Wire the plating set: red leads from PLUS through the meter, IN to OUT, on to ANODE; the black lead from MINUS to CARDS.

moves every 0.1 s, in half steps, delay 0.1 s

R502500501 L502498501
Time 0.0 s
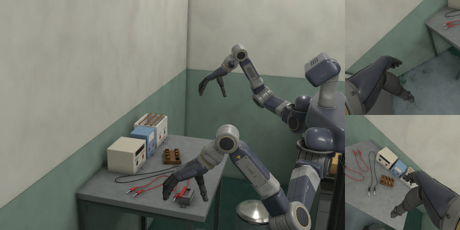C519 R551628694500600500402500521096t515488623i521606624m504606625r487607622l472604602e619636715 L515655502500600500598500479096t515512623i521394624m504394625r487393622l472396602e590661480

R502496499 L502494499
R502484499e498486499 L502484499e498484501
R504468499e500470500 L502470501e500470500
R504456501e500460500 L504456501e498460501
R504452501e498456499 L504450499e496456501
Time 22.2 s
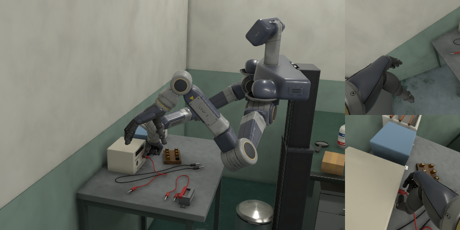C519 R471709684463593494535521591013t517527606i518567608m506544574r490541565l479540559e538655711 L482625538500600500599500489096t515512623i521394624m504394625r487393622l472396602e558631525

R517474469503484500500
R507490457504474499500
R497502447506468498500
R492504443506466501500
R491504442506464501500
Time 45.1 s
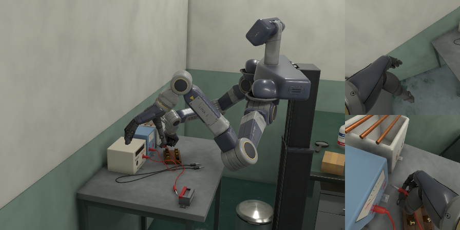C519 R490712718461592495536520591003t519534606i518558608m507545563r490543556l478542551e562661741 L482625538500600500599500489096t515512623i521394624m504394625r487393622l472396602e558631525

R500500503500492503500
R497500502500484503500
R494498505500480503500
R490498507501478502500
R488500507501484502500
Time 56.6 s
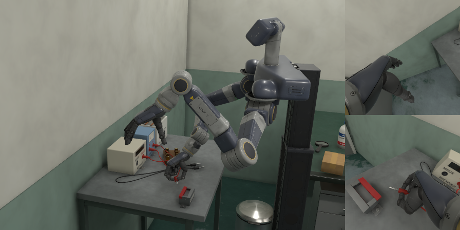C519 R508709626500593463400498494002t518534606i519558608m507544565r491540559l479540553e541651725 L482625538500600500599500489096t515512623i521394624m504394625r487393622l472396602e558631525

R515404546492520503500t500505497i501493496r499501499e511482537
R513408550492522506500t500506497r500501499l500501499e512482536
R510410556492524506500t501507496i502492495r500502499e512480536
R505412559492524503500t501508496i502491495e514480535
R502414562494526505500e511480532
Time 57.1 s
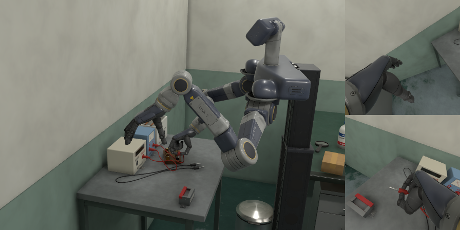C519 R510684639488590457401494514002t518534606i519557608m507545563r490542556l478542551e544646736 L482625538500600500599500489096t515512623i521394624m504394625r487393622l472396602e558631525

R501414564494526505500e512478529
R501414564494526505500e511478527
R503416563494526505500e507476522
R504426568494528505500e509478521
R501436574497532502500e509480521
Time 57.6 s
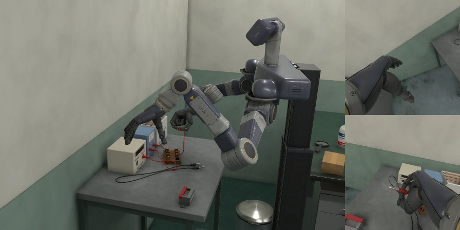C519 R510660656473586456408491539002t518534606i519557607m507545563r490543556l478542551e548640744 L482625538500600500599500489096t515512623i521394624m504394625r487393622l472396602e558631525

R499446578497534500500e510480520
R500456583499536498500e514464532
R500460586499536498500e522434541
R500460586499536498500e530410545
R500460586499536498500t501506497i501493497e542400548
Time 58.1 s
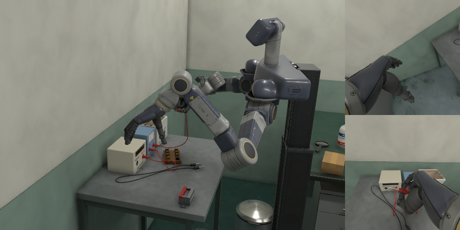C519 R509646678460584464425492566002t518534606i519557607m507545563r490543556l478542551e552630752 L482625538500600500599500489096t515512623i521394624m504394625r487393622l472396602e558631525

R500460586499536498500t500503498i500496498m500500499e550402542 Le498502501
R502462584498536497500t500502499e559408535
R500468583498536497500m499500500e560426530
R500484583498536497500m500500501e551460521
R500506583496536495500e545484516
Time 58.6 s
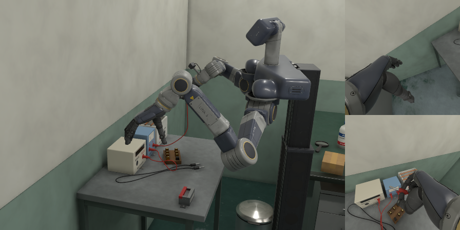C519 R508635702452585478452495588003t518534606i518558608m506545562r490543556l478542551e567605763 L482625538500600500599500489096t515512623i521394624m504394625r487393622l472396602e558631525

R500526583495536494500e544488514
R499540581495536494500e537504515
R500546583495536494500t500503498e528530514
R502548582495534494500t500504497i501494497
R502548582495534494500t500505497
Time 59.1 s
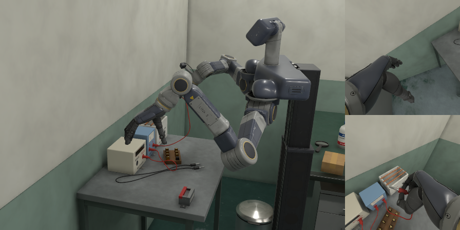C519 R508643725451587491484501599003t518534606i518558608m507545563r490543556l478542551e578606768 L482625538500600500599500489096t515512623i521394624m504394625r487393622l472396602e558631525

R499548581494536495500t500506497i501493496
R500548576494534495500t501507497i502492496m500500499e516522505
R499550568494530495500t501508496i502491495e514518505
R498550550495524496500
R495552526495516496500
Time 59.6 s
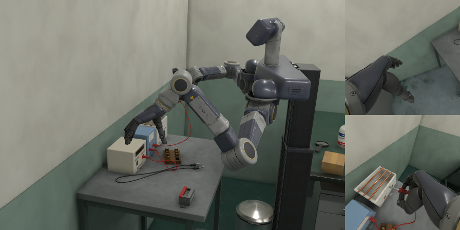C519 R507657747455589500516508598002t518534606i519557608m507545563r490543556l478542551e584614770 L482625539500600500599500489096t515512623i521394624m504394625r487393622l472396602e558631525

R493554508496510498500t500506497i501493496
R493556498496506498500t500503499i500495498e488528497
R494556495494504499500t500502499i500496498e484526492
R492554493496504498500m500500501e485530494
R492556493496504498500e484530492
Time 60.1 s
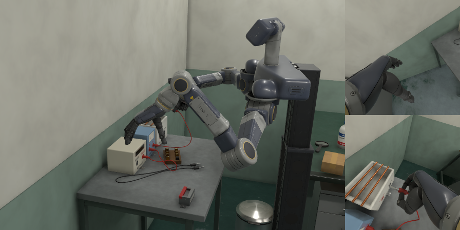C519 R505673750457590500526512596003t518534606i518558608m507545562r490543556l478542551e582622769 L482625539500600500599500489096t515512623i521394624m504394625r487393622l472396602e558631525

R494556495496504498500e483526491
R494556495494506499500
R494554495494506499500
R494542495
R499520498
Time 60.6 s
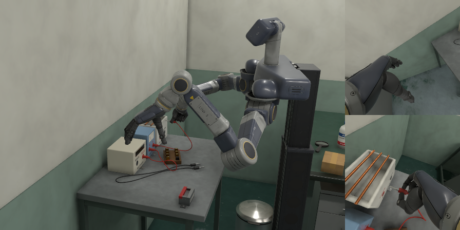C519 R502689748459591498531516594003t518534606i518558608m507545563r490543556l478542551e578631766 L482625539500600500599500489096t515512623i521394624m504394625r487393622l472396602e558631525

hold
hold
hold
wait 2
R502498499
hold
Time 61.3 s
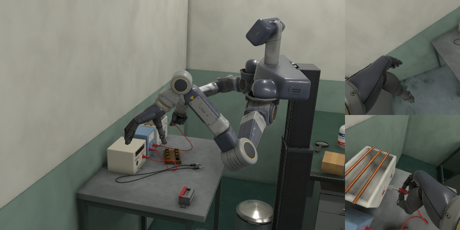C519 R502691748459591498531516594003t518534606i518558608m507545563r490543556l478542551e578632766 L482625539500600500599500489096t515512623i521394624m504394625r487393622l472396602e558631525

R502498499
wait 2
R497524500499502498500e491510494
R494548495496504498500e484520489
R492558493494504499500e485526487
R492556496494504499500e486528485
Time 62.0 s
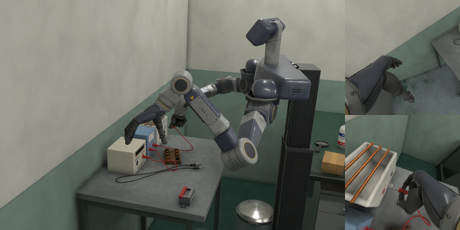C519 R501697747460592497532517593003t518534606i518558608m507545563r490543556l478542551e576634765 L482625538500600500599500489096t515512623i521394624m504394625r487393622l472396602e558631525

R493554498496504498500t500503498e486528485
R494550495496504498500e486526485
R496536495
R499522498498502501500
R502510499
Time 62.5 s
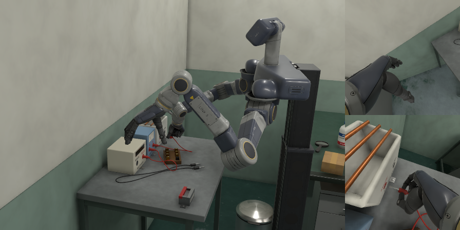C519 R498711746461592495536520591003t518534606i518558608m507545563r490543556l478542551e573641761 L482625539500600500599500489096t515512623i521394624m504394625r487393622l472396602e558631525

R503502500
hold
hold
R497498502500498497500
R492500503499498496500
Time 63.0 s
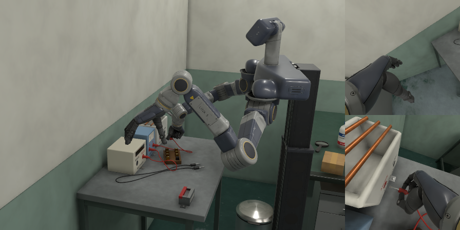C519 R498712746461592495536521591003t518534606i518558608m507545563r490543556l478542551e574642761 L482625539500600500599500489096t515512623i521394624m504394625r487393622l472396602e558631525

R488500504498498497500
R486498505499498498500
R486498505
R488498504
R492498503
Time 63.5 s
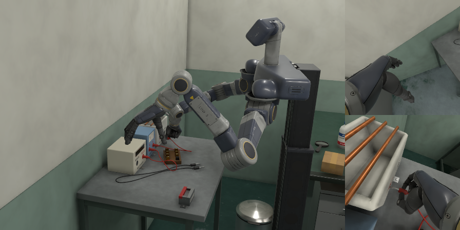C519 R494712747463593493535521591003t518534606i518558608m507545563r490543556l478542551e571642760 L482625539500600500599500489096t515512623i521394624m504394625r487393622l472396602e558631525

R495500504
hold
hold
hold
R500498500t499505498i501493496m500500501r500500501l500500501
R497498502t500508496i502490494
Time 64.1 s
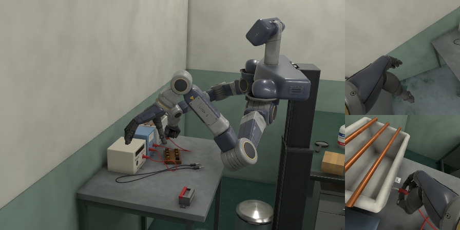C519 R493712747463593493535521591003t518534606i518558608m507545563r490543556l478542551e570642759 L482625538500600500599500489096t515512623i521394624m504394625r487393622l472396602e558631525

R495498504m500500499
R492498503t501509496i502490495r500500499l500500499
R486498505e485492497
R482498506t501511495i502488494
R480498507t502513493i503486492
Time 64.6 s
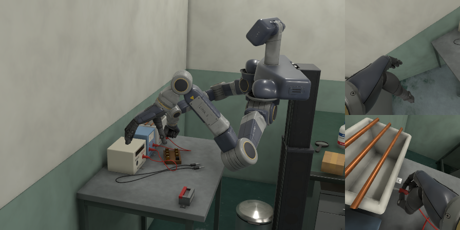C519 R491712748463593493535521591002t517534606i519557607m507545563r490543556l478542551e568641759 L482625538500600500599500489096t515512623i521394624m504394625r487393622l472396602e558631525

R480498507500498500500t502515492i503484491
R478498507t504517491i504483489
R474498509t505518490i504481488
R474498509t505519489i504481487
R480498507
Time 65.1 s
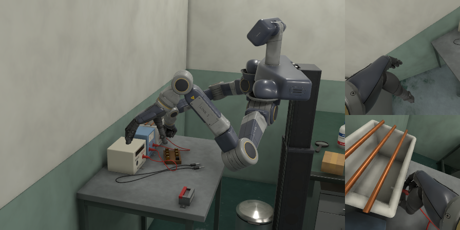C519 R488712749463593493535521591001t515535605i519557607m507545563r490543556l478542551e565641757 L482625538500600500599500489096t515512623i521394624m504394625r487393622l472396602e558631525

hold
R491496504
R497496502
R504496499
R504498499
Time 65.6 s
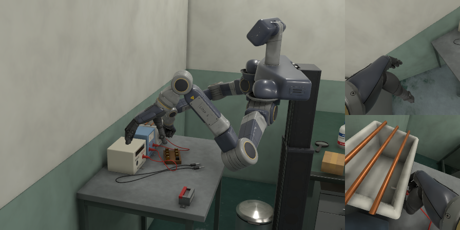C519 R487712749463593493535521591001t515535605i519557607m507545563r490543556l478542551e565641757 L482625538500600500599500489096t515512623i521394624m504394625r487393622l472396602e558631525

hold
hold
hold
Li499500500m500507500r500502500
Li497500500m500533494r500520501l501508504
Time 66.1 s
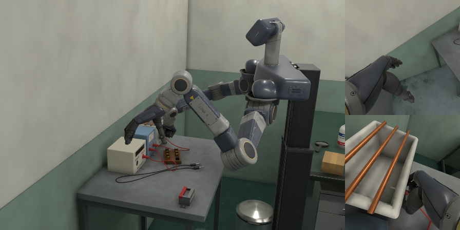C519 R487712749463593493535520592001t515535605i519557607m507545563r490543556l478542551e565641758 L482625539500600500599500489096t515512623i521394624m504394625r487393622l472396602e558631525

Li495500500m501555473r501551487l503537506
Lm502549457r502561457l507561486
Li497500500m502525462r502539448l506551460
Lm501507480r502513465l504524457
Lm500502493r501501488l500503472
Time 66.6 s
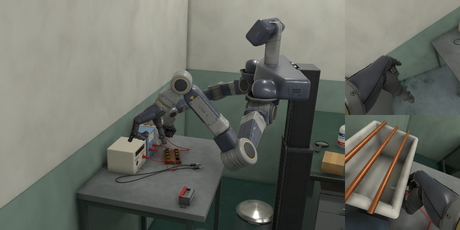C519 R487712749463593493535521592001t516535605i519557607m507545563r490543556l478542551e566641757 L482625539500600500599500489072t515512623i516396624m506455584r489459582l478458588e558631525

Lm500501495l500500492
Rt503515492i503485491 L502500503t500496501i500508501m500500496r500500496l500500496
Rt501505498i501494498 L507508512500502500500t500488501i500516500
R503498500t500499500i500501500 L512518526503506500500t500487501i500515496
Rt500498500i500502499 L519532548504512499500t500489498i500514487
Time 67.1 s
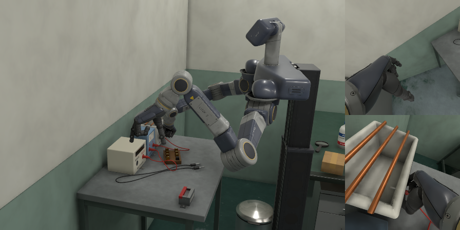C519 R487712749463593493535521592001t515535606i518557608m507545563r490543556l478542551e566641758 L482626540500600500599500489061t515507624i515405625m506456574r490460567l479461560e558632525

Rt500497500i500502499 L527544568504516499500t500490493i501512484e508544511
R504498499t500496500i500503499 L531550580506518498500t500488485i501510488e511550514
R507494500t501493500i499507500m500499505r500500503l501498504 L531552584507518500500t500489485i501510495e509552518
R512486499t501496500i499506500m500499506r500499504l500499503 L533554586506518498500t501489489
R516476498t501499500i499503500m500500506r500498507l501498505 L534556585508518497500t501489495
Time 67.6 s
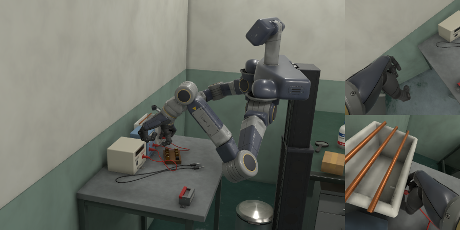C519 R488712749463593493535520592010t516529606i518563607m507545564r490542557l478541552e566641758 L488638558501600505597500474030t516486611i516426608m506456574r490460566l479461560e561644529

R526464498502500499500m499500506l500500503e510480513 L531556584508518497500t501492499i501505500
R534454499504500499500t501500500m499499505r500501503l500500503e515474516 L531554584506518498500t500498500
R546444505510500497500r500500502l500500502e520470520 L531554584506520498500
R555438513516502495500m500500502r500500502e520466520 L531554584506520498500t501498500i500501500
R556438518521502494500l501500501e522468519 L531554584508518497500t501497500
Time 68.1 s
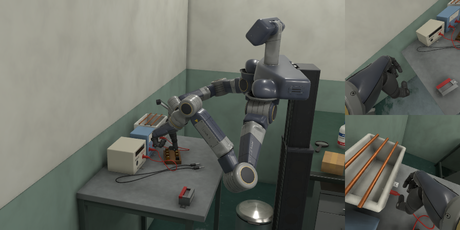C519 R495701749464593497535516592012t517527606i517566607m506543573r490541564l478540557e571635762 L497654582505599510591500458017t517477607i518434608m506456574r490460566l479461560e563659537

R553444520521500494500r500499501l501500501e519468515 L532556584508518497500
R539458515515500496500e514472512 L532556584505518496500t500499499i500503499m500500499r500499499l500499499
R524472509510500497500l500499501 L530554583505518496500t500498500i499500500m501500500r500499500l500499500
R514488505 L530554583505520496500t500498499i500502499m500500499
L530556583505520496500t500499500i500499500m500500501
